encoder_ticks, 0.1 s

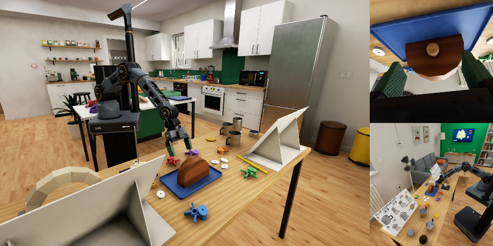R joints -44 57 73 -12 24 22, 537 432 899, 37 24 -90, -52 85 1, 94. Torso joints 554. Base. Camera 1276 335 1286, -94 15 -32, 16 99 0
1553,2696,2883,1913,2324,2298,94,554,0,0,2048

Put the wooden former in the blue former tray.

1556,2645,2869,1979,2455,2234,94,554,0,0,2048
